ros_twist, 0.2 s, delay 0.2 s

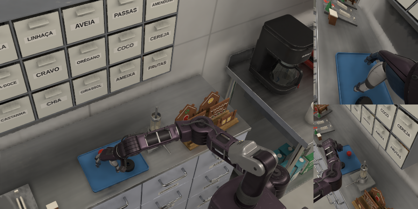R 536 198 57, 0 0 -100, 79 61 0, 68, tips 12 -1 105, 20 80 106, 6 79 106, -8 34 55, -18 33 50. Base. Camera -207 556 1322, 54 -42 -73, -56 -83 6

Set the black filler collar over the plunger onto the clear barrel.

twist: {linear: {x: -0.008, y: -0.058, z: 0.010}, angular: {x: 0.00, y: 0.01, z: 0.26}}
gripper: {position: 0.068}
thumb: {thumb_x: 0.000, thumb_y: 0.000, thumb_z: 0.000}
index: {index_x: 0.000, index_y: 0.000, index_z: 0.000}
middle: {middle_x: 0.000, middle_y: 0.000, middle_z: 0.000}
ring: {ring_x: 0.000, ring_y: 0.000, ring_z: 0.000}
little: {little_x: 0.000, little_y: 0.000, little_z: 0.000}
cmd_vel: {linear: {x: 0.000, y: 0.000}, angular: {z: 0.00}}
